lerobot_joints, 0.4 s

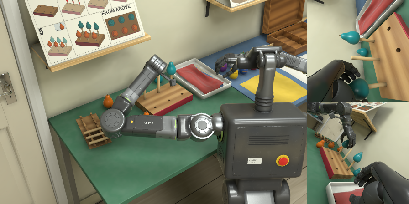R joints 111 34 -86 96 129 -36 -38, 542 55 128, 6 49 -87, 10 86 50, 26, tips 15 26 125, 21 67 126, 4 68 125, -12 68 122, -27 69 109. L joints -36 90 80 127 72 -81 0, 467 425 137, 21 50 -84, -91 42 3, 55, tips 15 -11 124, 21 -81 125, 4 -82 125, -13 -82 122, -28 -86 109. Torso joints 109. Base. Camera -870 431 1083, 78 -2 -62, -3 -100 0
{"right_j1.pos": 111.3, "right_j2.pos": 34.0, "right_j3.pos": -85.6, "right_j4.pos": 95.5, "right_j5.pos": 128.9, "right_j6.pos": -36.3, "right_j7.pos": -37.6, "right_grip.pos": 28, "right_thumb_x.pos": 15.1, "right_thumb_y.pos": 26.0, "right_thumb_z.pos": 124.8, "right_index_x.pos": 20.9, "right_index_y.pos": 67.4, "right_index_z.pos": 125.6, "right_middle_x.pos": 4.0, "right_middle_y.pos": 67.6, "right_middle_z.pos": 125.5, "right_ring_x.pos": -12.5, "right_ring_y.pos": 68.2, "right_ring_z.pos": 121.9, "right_little_x.pos": -27.4, "right_little_y.pos": 69.4, "right_little_z.pos": 109.0, "left_j1.pos": -36.2, "left_j2.pos": 90.5, "left_j3.pos": 80.3, "left_j4.pos": 127.2, "left_j5.pos": 71.7, "left_j6.pos": -80.7, "left_j7.pos": 0.2, "left_grip.pos": 58, "left_thumb_x.pos": 14.9, "left_thumb_y.pos": -11.3, "left_thumb_z.pos": 124.3, "left_index_x.pos": 21.3, "left_index_y.pos": -81.1, "left_index_z.pos": 125.1, "left_middle_x.pos": 3.9, "left_middle_y.pos": -82.1, "left_middle_z.pos": 125.2, "left_ring_x.pos": -12.6, "left_ring_y.pos": -82.1, "left_ring_z.pos": 121.5, "left_little_x.pos": -28.0, "left_little_y.pos": -86.3, "left_little_z.pos": 109.3, "t1.pos": 109.3, "forward.pos": 0.0, "left.pos": 0.0, "turn_left.pos": 0.0}

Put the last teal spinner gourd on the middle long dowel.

{"right_j1.pos": 111.3, "right_j2.pos": 34.0, "right_j3.pos": -85.6, "right_j4.pos": 95.5, "right_j5.pos": 128.9, "right_j6.pos": -36.3, "right_j7.pos": -37.6, "right_grip.pos": 28, "right_thumb_x.pos": 15.1, "right_thumb_y.pos": 26.0, "right_thumb_z.pos": 124.8, "right_index_x.pos": 20.9, "right_index_y.pos": 68.1, "right_index_z.pos": 125.5, "right_middle_x.pos": 4.3, "right_middle_y.pos": 67.1, "right_middle_z.pos": 125.3, "right_ring_x.pos": -12.3, "right_ring_y.pos": 67.7, "right_ring_z.pos": 121.7, "right_little_x.pos": -27.5, "right_little_y.pos": 69.5, "right_little_z.pos": 108.9, "left_j1.pos": -34.7, "left_j2.pos": 91.2, "left_j3.pos": 81.2, "left_j4.pos": 126.7, "left_j5.pos": 73.2, "left_j6.pos": -82.4, "left_j7.pos": -0.1, "left_grip.pos": 62, "left_thumb_x.pos": 14.9, "left_thumb_y.pos": -9.3, "left_thumb_z.pos": 124.3, "left_index_x.pos": 21.3, "left_index_y.pos": -84.1, "left_index_z.pos": 125.1, "left_middle_x.pos": 3.9, "left_middle_y.pos": -83.2, "left_middle_z.pos": 125.2, "left_ring_x.pos": -12.6, "left_ring_y.pos": -83.2, "left_ring_z.pos": 121.5, "left_little_x.pos": -27.1, "left_little_y.pos": -86.5, "left_little_z.pos": 109.2, "t1.pos": 109.3, "forward.pos": -0.1, "left.pos": -0.1, "turn_left.pos": 0.0}
